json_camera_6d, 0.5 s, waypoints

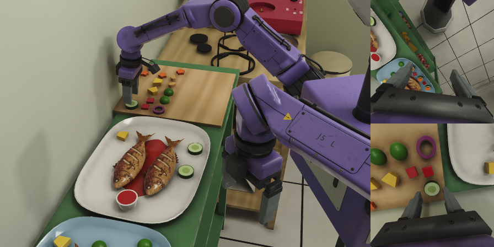R -184 -96 1422, -8 78 62, -25 59 -77, 52. L 114 136 774, 0 80 60, 56 50 -66, 94. Base. Camera 844, 0 -79 -61
{"right": {"position": [-0.184, -0.096, 1.422], "rotation": [0.966, 0.214, -0.146, -0.246, 0.587, -0.771], "gripper": 0.052}, "left": {"position": [0.114, 0.136, 0.774], "rotation": [0.831, -0.337, 0.443, 0.557, 0.500, -0.663], "gripper": 0.094}, "base": [0.000, 0.000, 0.000]}

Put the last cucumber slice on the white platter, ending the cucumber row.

{"right": {"position": [-0.184, -0.071, 1.440], "rotation": [0.966, 0.214, -0.146, -0.247, 0.588, -0.771], "gripper": 0.052}, "left": {"position": [0.114, 0.136, 0.774], "rotation": [0.831, -0.337, 0.443, 0.557, 0.500, -0.663], "gripper": 0.094}, "base": [0.000, 0.000, 0.000]}
